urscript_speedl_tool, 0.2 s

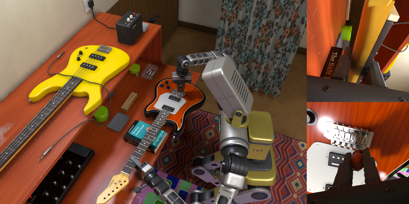R 129 1262 1278, -3 100 -5, 100 3 0, 17. L -140 1283 800, -68 1 73, 3 -100 5, 22. Base. Camera 1368, -2 73 68, 100 3 0

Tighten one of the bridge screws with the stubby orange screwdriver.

speedl(in_tool([-0.001, 0.000, 0.003, 0.00, -0.01, 2.23]), a=5) # right
rq_move(254) # right
speedl(in_tool([0.000, 0.000, 0.000, 0.00, 0.00, 0.00]), a=5) # left
rq_move(255) # left
set_base([0.000, 0.000, 0.00])
